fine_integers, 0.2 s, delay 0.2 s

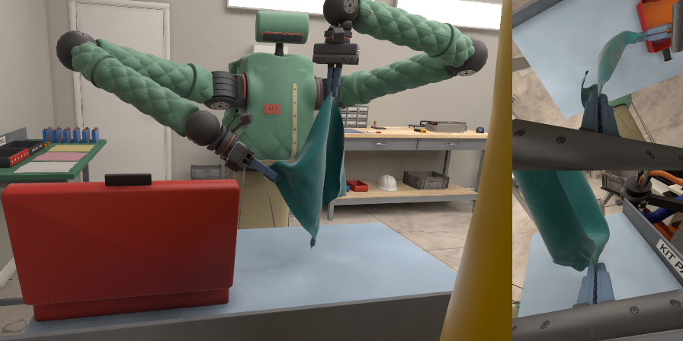R 708 -192 276, 17 83 -54, 99 -14 9, 2. L 666 -24 486, 3 -3 -100, -60 -80 1, 2. Base. Camera 1623 -450 504, -95 23 -22, 22 97 4
70811,-19194,27612,-17328,-15810,-10402,190,66596,-2430,48637,29649,-9852,511,235,0,0,0

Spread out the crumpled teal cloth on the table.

71769,-21123,29867,-18516,-17219,-8724,0,68461,-590,47754,27860,-13619,968,0,3,2,4
